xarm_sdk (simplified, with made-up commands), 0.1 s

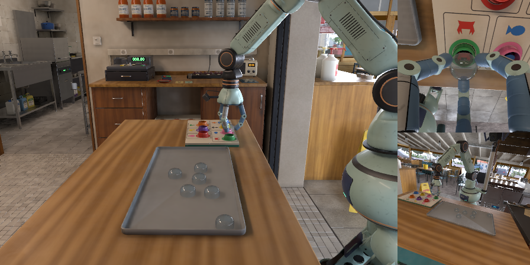R 482 -82 68, 0 0 -100, -8 -100 0, 36, tips 0 -26 146, 23 13 146, -22 13 146. Base. Camera 177 991 389, 36 -89 -30, -93 -37 -1
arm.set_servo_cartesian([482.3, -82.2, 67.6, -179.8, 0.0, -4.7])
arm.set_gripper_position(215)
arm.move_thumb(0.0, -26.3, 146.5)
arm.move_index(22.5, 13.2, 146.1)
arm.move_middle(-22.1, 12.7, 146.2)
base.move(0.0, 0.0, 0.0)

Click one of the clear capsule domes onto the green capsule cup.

arm.set_servo_cartesian([482.3, -82.8, 64.9, -180.0, -0.1, -4.7])
arm.set_gripper_position(126)
arm.move_thumb(0.0, -21.0, 145.1)
arm.move_index(16.7, 9.8, 143.8)
arm.move_middle(-16.0, 9.4, 143.8)
